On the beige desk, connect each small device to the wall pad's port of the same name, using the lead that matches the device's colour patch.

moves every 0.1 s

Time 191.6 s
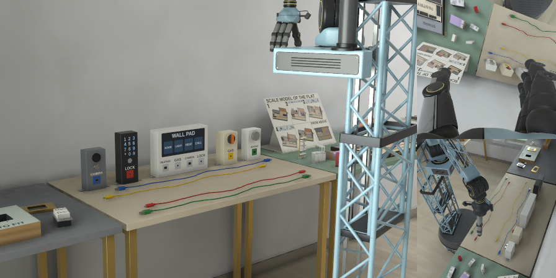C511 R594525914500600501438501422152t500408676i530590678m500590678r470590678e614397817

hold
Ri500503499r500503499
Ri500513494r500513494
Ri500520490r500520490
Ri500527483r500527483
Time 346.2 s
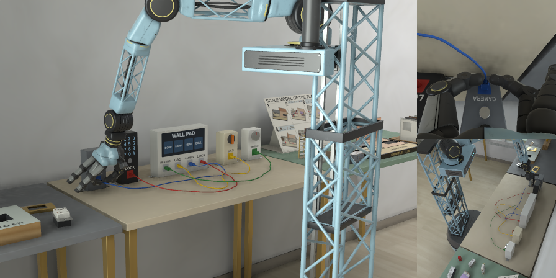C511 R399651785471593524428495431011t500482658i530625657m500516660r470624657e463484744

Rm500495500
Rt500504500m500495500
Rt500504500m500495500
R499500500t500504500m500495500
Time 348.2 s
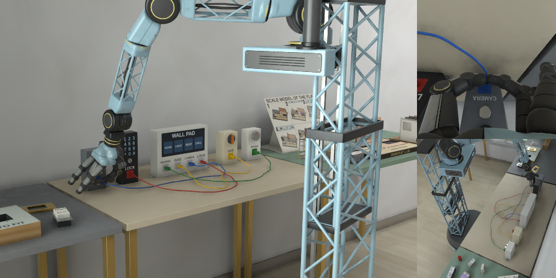C511 R399652786471593523427495431000t500488657i530614666m500510660r470615665e463485743

R488497519t500508496i500499501m500484493r500498502
hold
R487498520t500509496i500498501m500483492r500498501
Rt500510495i500499500m500482491r500498501
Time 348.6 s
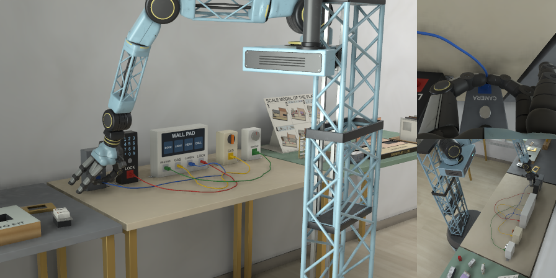C511 R399651786472593523427495432000t500488657i530612667m500510660r470612667e463485743

hold
Ri500498501m500481491r500499501
R487498520t500511495m500480490r500499501
R488498519
R493499510t500506496i500503499m500487493r500502498
R499500502t500497499i500509494m500500498r500509493
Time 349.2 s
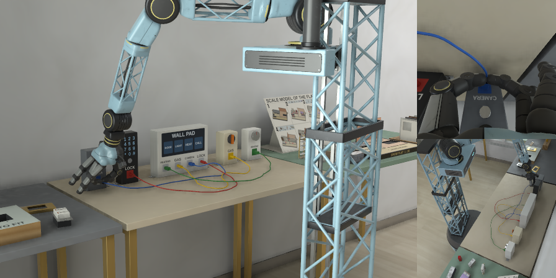C511 R399651786471593524427495432000t500488657i530612667m500510660r470611667e463485743

R500500500t500491500i500512490m500510500r500513490
R502498500t500490501i500506495m500511501
R505491496t500489502i500508493m500511501r500506495
R511483492t500493502i500505496m500504501
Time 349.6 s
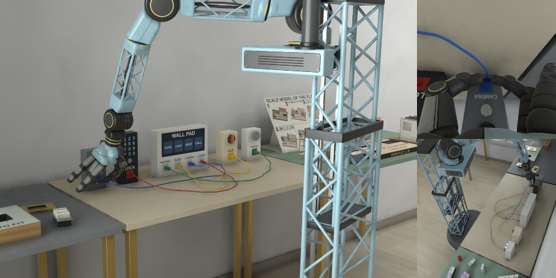C511 R399650786471592524427495431018t500479657i530621660m500520660r470623658e463482744

R524476494t500498500i500504496
R536473502t500501500m500499500e505457533
R543479515
R546488523
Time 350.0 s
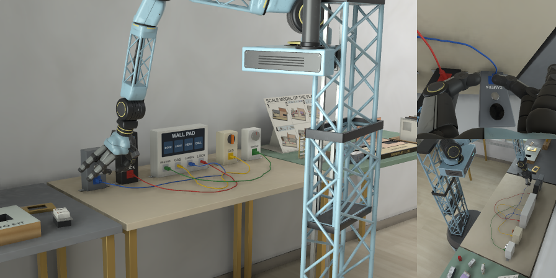C511 R413640786470592524428495431021t500477658i530625657m500521660r470625657e465466756

R546493527
R546493528
R547494528
R546494527
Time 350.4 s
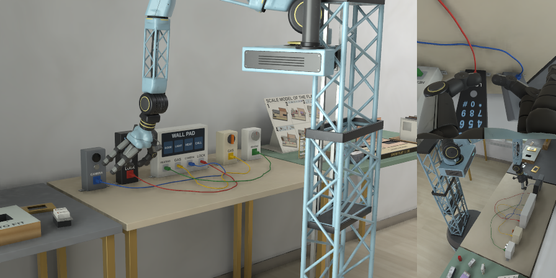C511 R430637796470592524428495431020t500477658i530625657m500521660r470625657e470459780

R546495527e516492548
R546495527e518493548
R545495529e519494546
R544496529e520496545
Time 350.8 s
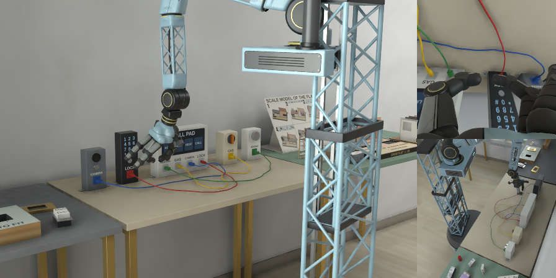C511 R452635810470592524428495431020t500478658i530625657m500521660r470625657e477456801

R544498530e522498545
R544499531e523500543
R543499532e525501542
R542500533e527501542
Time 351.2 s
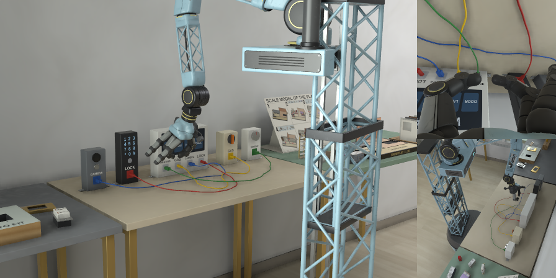C511 R471634823471592524428495431020t500478658i530625657m500521660r470625657e487455820

R541501533e529502541
R542501533
R541500533
R541500533
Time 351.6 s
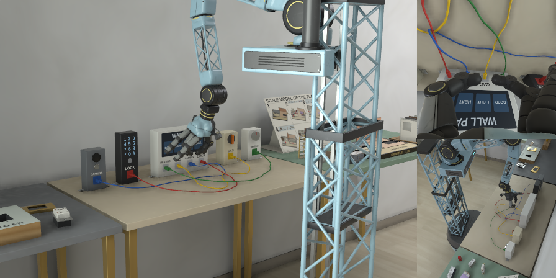C511 R487634836471592524428495431020t500478658i530625657m500521660r470625657e500456836

R542500533e538501537
R542500533
R542500534
R541501533
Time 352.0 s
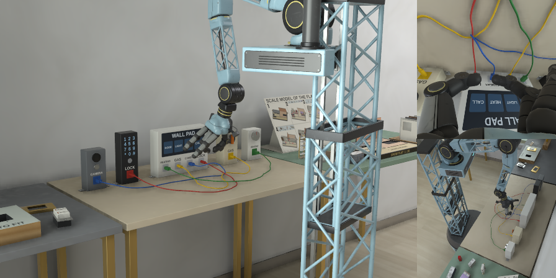C511 R508634852471593524428495431020t500478658i530625657m500521660r470625657e517457851

R540501533e546500530
R541501534e548500528
R540502536e545500524
R538504537
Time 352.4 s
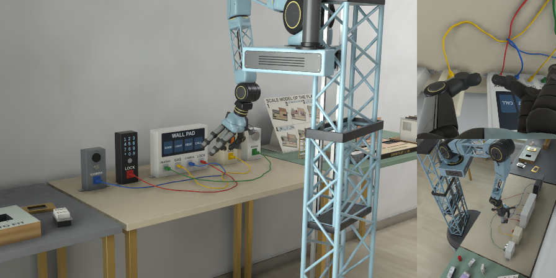C511 R525635867471593524428495431020t500478658i530625657m500521660r470625657e536457863

R536506538
R536507538
R535507539e550505517
R535507539e554506516
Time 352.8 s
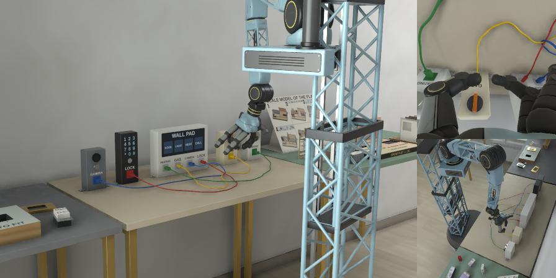C511 R541638883471593524428496431020t500478658i530625657m500521660r470625657e556459871

R536507540e553506513
R535507539500500501500e553509511
R534507539
R534509539
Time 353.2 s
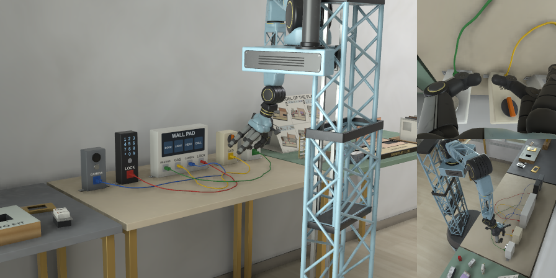C511 R556641900471593524428495431020t500478658i530625657m500521660r470625657e579462876

R529517538
R522524534
R511525525
R502521514
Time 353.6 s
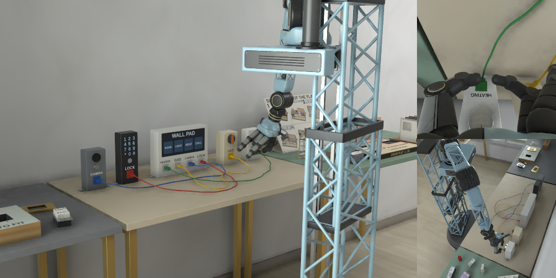C511 R566650915471593524428495431020t500478658i530625657m500521660r470625657e597473878

R498512505
hold
R500500500
hold
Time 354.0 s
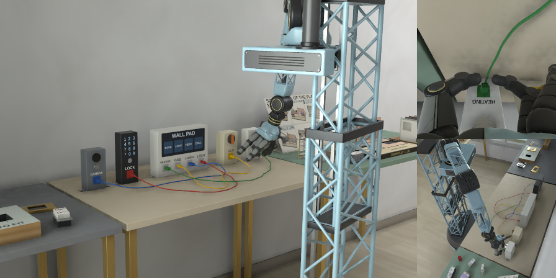C511 R566653916471593524428495431020t500478658i530625657m500521660r470625657e597476879

Rt500501500m500498500
R499497502t500504500m500495500
R499495503
R499496503t500504500m500495500
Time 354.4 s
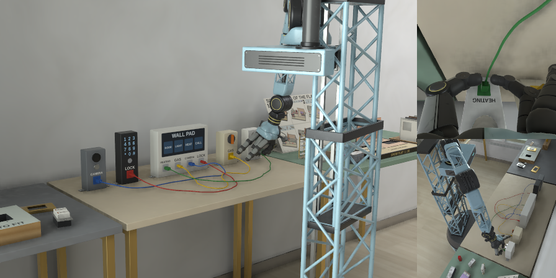C511 R565652917471593524428495431014t500480658i530625657m500517660r470625657e597476878

Rt500504500m500495500
R500500500m500495500
Rt500504500m500495500
Rt500504500m500495500
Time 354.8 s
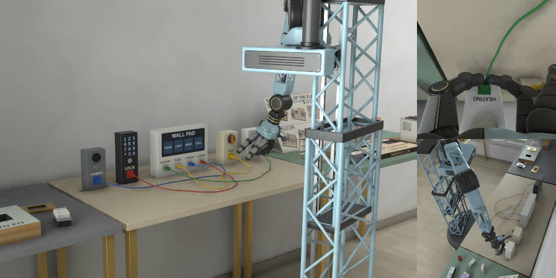C511 R565652917471593524428495431004t500484658i530625657m500511660r470625657e597475878

Rt500504500m500495500
R500500501t500504500m500495500
R499500502t500505499m500494499
R497500503t500501499m500498499
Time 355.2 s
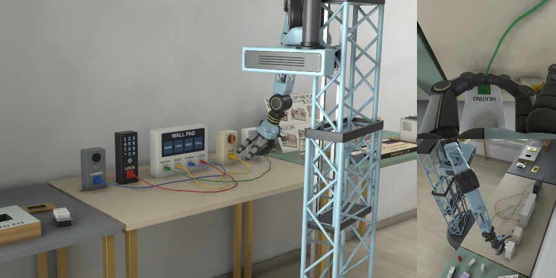C511 R565652917471593524428495431000t500487659i530625657m500509661r470625657e597475878

R495500505t500509494i500496504m500484490r500496503
R494500507t500517488i500493506m500472479r500493506
R493499508t500519487i500493506m500470477r500492506
R492498510t500516490i500492506m500474482r500492506
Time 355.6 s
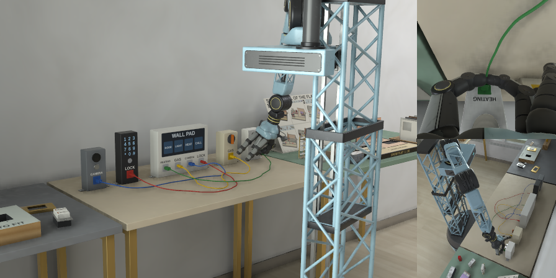C511 R565652918471593524427495431000t500489657i530618662m500508659r470617663e597476878

R490498512t500513492i500492506m500477485r500492506
R489498513t500511494i500492506m500479488r500493505
R487498515t500509495i500494504m500483491r500494504
Rt500506496i500498501m500486493r500497502
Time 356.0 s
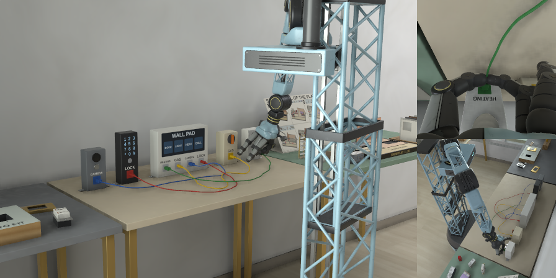C511 R564652918471593524427495431000t500489657i530609669m500510659r470609669e597476878

Rt500504498m500489496r500501500
Rt500504498i500503498m500490496r500503498
Ri500504497m500489496r500504497
R489499512
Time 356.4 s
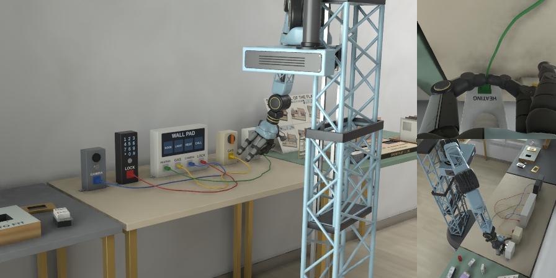C511 R564652918472593524427495432000t500488657i530612667m500510659r470612667e597476878

R494499507t500497502i500505497m500498501r500505497e506503500
R499500501t500482508i500509494m500516508r500509494
R500500500t500473509i500510492m500529509r500510492
R501500498t500471508m500529507
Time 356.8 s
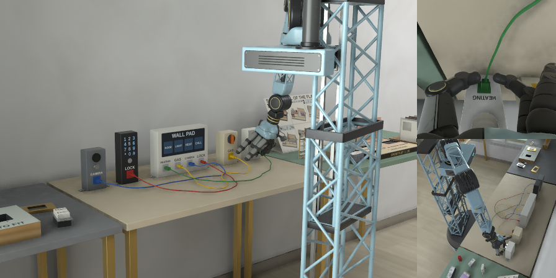C511 R564652918471592525428495431036t500471664i530622660m500530667r470622660e597476878

R504493494m500517503r500504496
R508484490t500491501
R513474485t500497500
R518468479
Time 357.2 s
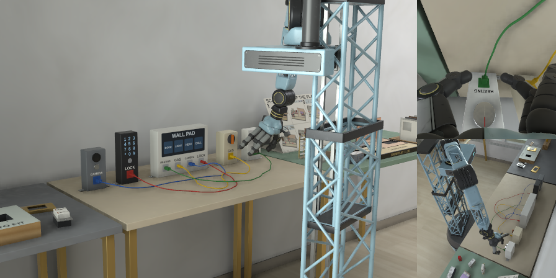C511 R569644913471593525428496431060t500458667i530624658m500540669r470624657e598469877

R519467474t500501499
R520469472t500499500
R521470472t500499500
R523471471e518469487
